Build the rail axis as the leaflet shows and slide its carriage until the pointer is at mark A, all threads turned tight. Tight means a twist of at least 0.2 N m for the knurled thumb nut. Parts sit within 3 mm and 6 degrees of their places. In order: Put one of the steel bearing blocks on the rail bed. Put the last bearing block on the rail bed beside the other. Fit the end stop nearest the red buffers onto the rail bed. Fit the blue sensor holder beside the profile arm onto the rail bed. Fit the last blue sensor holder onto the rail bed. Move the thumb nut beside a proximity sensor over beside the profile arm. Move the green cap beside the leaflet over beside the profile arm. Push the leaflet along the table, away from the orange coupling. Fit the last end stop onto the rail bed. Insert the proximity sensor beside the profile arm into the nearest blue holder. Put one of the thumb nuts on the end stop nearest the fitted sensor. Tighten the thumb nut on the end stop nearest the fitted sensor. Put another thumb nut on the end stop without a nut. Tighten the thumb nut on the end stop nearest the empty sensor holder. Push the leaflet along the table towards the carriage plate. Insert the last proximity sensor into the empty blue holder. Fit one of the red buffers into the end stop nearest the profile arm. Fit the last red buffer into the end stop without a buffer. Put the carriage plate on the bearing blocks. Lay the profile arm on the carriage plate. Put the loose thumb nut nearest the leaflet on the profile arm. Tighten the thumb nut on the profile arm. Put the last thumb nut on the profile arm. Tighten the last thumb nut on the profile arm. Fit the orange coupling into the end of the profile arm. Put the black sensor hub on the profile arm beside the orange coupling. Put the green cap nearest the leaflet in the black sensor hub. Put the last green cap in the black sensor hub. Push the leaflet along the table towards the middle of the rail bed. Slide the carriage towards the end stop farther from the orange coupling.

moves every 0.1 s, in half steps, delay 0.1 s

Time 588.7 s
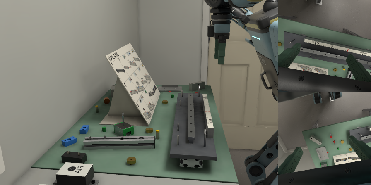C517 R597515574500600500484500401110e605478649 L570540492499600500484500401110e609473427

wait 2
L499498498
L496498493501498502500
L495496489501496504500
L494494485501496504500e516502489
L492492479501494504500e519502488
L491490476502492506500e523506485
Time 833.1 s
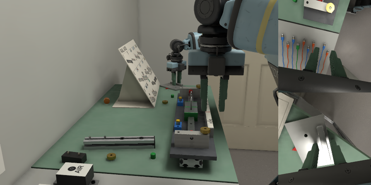C517 R548595621500600500578500562029e625530617 L539550392499600500599501483026e588513335

R500500500500500500471
hold
hold
hold
hold
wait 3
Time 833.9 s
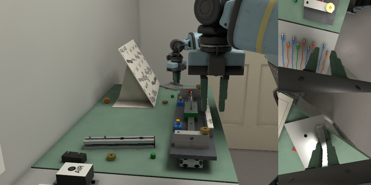C517 R548595621500600500578500562011e625530617 L539550392499600500599501483026e588513335

hold
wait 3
R512482490498498501500
R522462475498492501500
R515450445500478500500
R502448416500462500500
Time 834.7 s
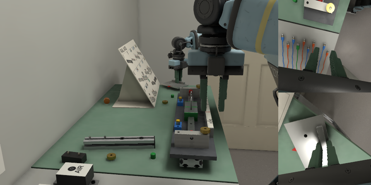C517 R551590617499600500575501566011e628529617 L539550392499600500599501483026e588513335

R490448395500452500500
R486448383500448500500
R487448379498444499500e453486491
R486448381498444501500e449482488
R486448381498446501500
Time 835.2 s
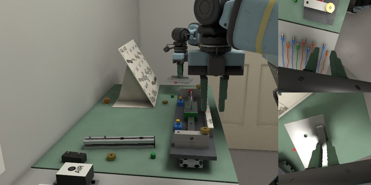C517 R549576588500600500537500593011e622526616 L539550392500600500599501483026e588514335

R487448379498446501500
R487450379500444500500
R485452379500444500500
R485458377498444501500e413478453
R486464375498444501500e416476448
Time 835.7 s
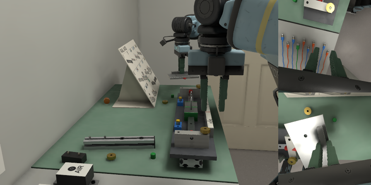C517 R545563555500600500486500599011e603523609 L539550392499600500599501483026e588514335

R488472374498444501500e415480437
R487478372498442501500e413484425
R486486373498442501500e418490420
R485488371500442500500e422490411
R485488371500442500500e428490402
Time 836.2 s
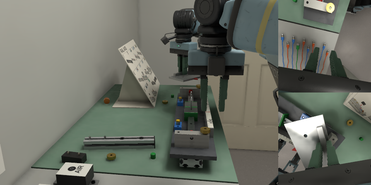C517 R542557521500600500437500577011e580518591 L539550392499600500599501483026e588514335

R487490370498440501500e437488400
R487490372498442501500e446490395
R486490375498444501500
R486492389498448501500
R484500411498458501500
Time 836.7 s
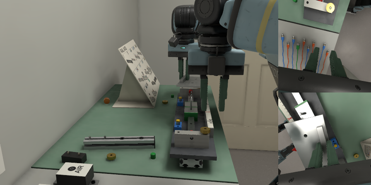C517 R539555486500600499406500533011e563515562 L539550392499600500599501483026e588513335

R478514448498474501500
R473526479500488500500
R480520497
hold
hold
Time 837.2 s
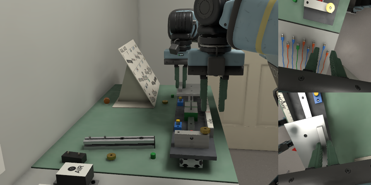C517 R534559476500600499401500516011e560517548 L539550392499600500599501483026e588513335

hold
hold
R501502502
R500506500499500498500
R500510500
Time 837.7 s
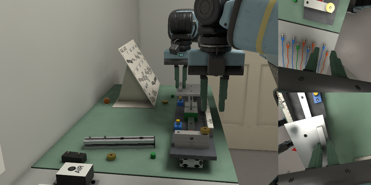C517 R534559476500600499401500517011e560517549 L539550392499600500599501483026e588513335

R500510500
R500508500
R502508499
R501510498
R499510498
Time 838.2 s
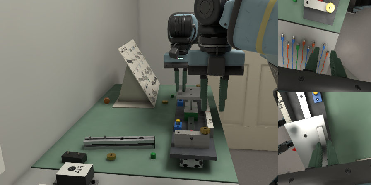C517 R534562476501600499401501517011e560518549 L539550392499600500599501483026e588513335

R500508500
R500508500
R499508498
R499506498
R501504502
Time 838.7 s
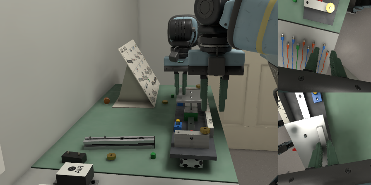C517 R534565476501600499401501516011e560520549 L539550392499600500599501483026e588513335

R502502508
R502504506
R500508500
R499512498500500500500
R499516498
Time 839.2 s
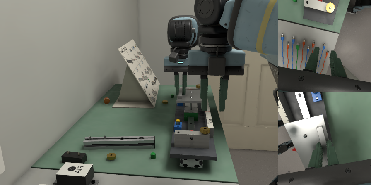C517 R534565477501600499401501517011e560520549 L539550392499600500599501483026e588513335

R500498500500500500500
hold
hold
hold
hold
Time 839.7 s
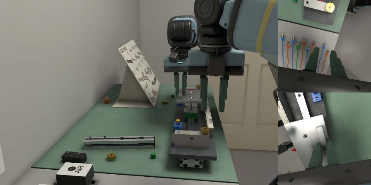C517 R534565477501600499401501517011e560521549 L539550392499600500599501483026e588513335

R500498500500500500500
R499498498
R498498494499500502500
R498500492
R499500496
R502500501
R504500505
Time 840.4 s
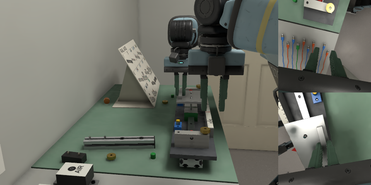C517 R534565476500600499401500517011e560520549 L539550392499600500599501483026e588513335

R502502506500500500500
R501504502
R499506498
R499508498
R499510498
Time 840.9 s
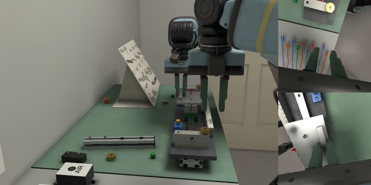C517 R534567476500600499401500517011e560521550 L539550392499600500599501483026e588513335

R500510500
R500510500
R500510500
R500510500
R500510500
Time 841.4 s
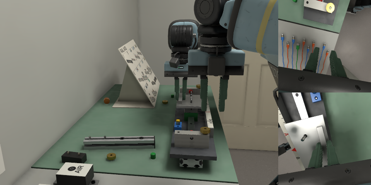C517 R534570476499600499401500517011e560523550 L539550392499600500599501483026e588513335

R500510500
R500510500
R500510500
R502510499
R502508499
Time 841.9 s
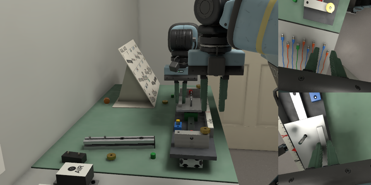C517 R534573476500600499401500517011e560525550 L539550392499600500599501483026e588513335

R500504500
hold
hold
R500498500500500500500
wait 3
R500500500500500500511
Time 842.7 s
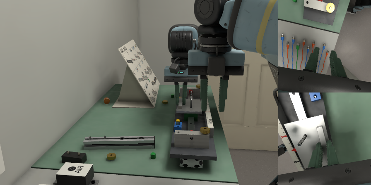C517 R534574476500600499401500517011e560525549 L539550392499600500599501483026e588513335

hold
hold
hold
R500498500 L499502502500498500520
R501480502 L486508515500486500500
R502456506498500501500 L467518530500470500500
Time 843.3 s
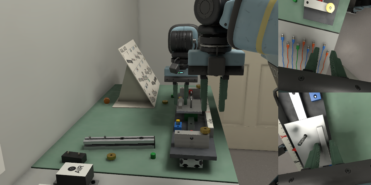C517 R534574476500600499401500517022e560525549 L539550392499600500599501484027e588513335

R508430527 L444532552500450500500
R517414551 L425544570500434500500
R528426579 L417548581500424500500e415474565
R537452604e538466599 L414550584501420502500
R543476617e552466612 L414550584501420502500
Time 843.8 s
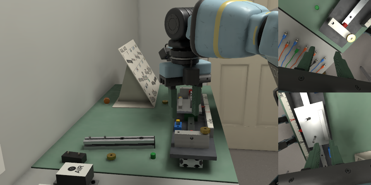C517 R538556486499600498401499517022e562516560 L523559406500600500595500533046e571508346

R546488620 L414552584501422502500
R546496622501500498500 L414552582501422502500
R544498622 L414550582501420502500
R544496622 L414550582501420502500
R544494622 L419548578501426502500
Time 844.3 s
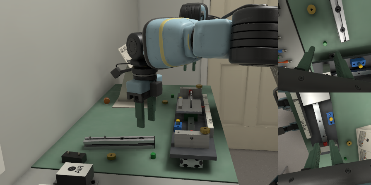C517 R549552519499600498401499517022e579514589 L500573428500600500548500588046e550509370

R544494622502500499500e601508581 L435538563501440502500
R546496620e609506572 L454526543501458502500
R545494618e612512563 L475512522501478502500
R543494619e615510552 L492504507501492502500
R543496619501500498500
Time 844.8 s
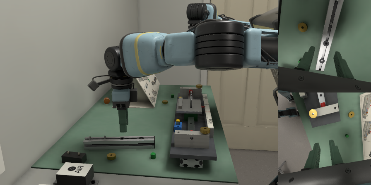C517 R561551552498600499401499517022e607517611 L485582442499600500502500600046e541514391

R542494613 L500498500
R533498590 L500500500
R523498564
R512498532
R503500510
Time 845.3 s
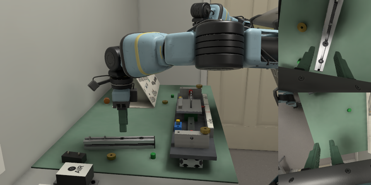C517 R570550578499600499401499516022e632520618 L485582442498600500502500600046e541514391

hold
hold
R500500500 L501518502
L501536502
L500546500499500498500
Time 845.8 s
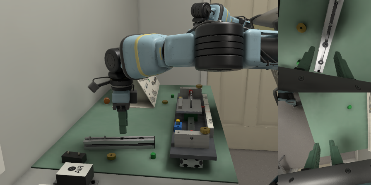C517 R571550579499600499401500516022e633520618 L485584442499600500502500600046e541515391

L498544501
L498538501
L500528500
L500514500
hold
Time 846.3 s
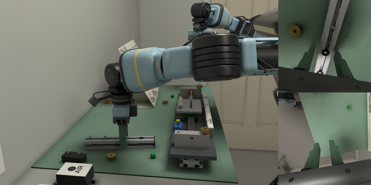C517 R571550579499600499401500517022e633520618 L484594442499600500502500600046e540521392

hold
L500500500500500500460
L500500500500500500460
L500500500500500500461
hold
hold
